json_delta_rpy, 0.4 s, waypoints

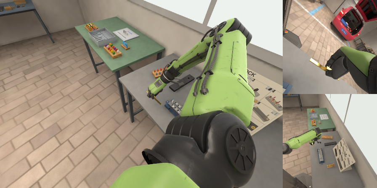R 372 -444 108, 20 -5 -98, 24 97 0, 5, tips 15 35 124, 25 54 126, 7 56 125, -10 43 56. Base. Head -46 52. Camera 103 -55 718, 43 -45 -78, -72 -70 0

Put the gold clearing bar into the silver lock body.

{"arm": {"position": {"x": -32.2, "y": -35.5, "z": 2.9}, "rotation": {"roll": 3.4, "pitch": -0.5, "yaw": 6.5}, "grip": 0.00, "thumb": {"thumb_x": 2.8, "thumb_y": 17.3, "thumb_z": -6.1}, "index": {"index_x": -2.8, "index_y": -9.2, "index_z": -3.4}, "middle": {"middle_x": -1.3, "middle_y": -7.4, "middle_z": -4.2}, "ring": {"ring_x": 0.0, "ring_y": -0.4, "ring_z": 0.3}}, "base": {"forward": -1.5, "left": 0.0, "turn_left": -0.1}}
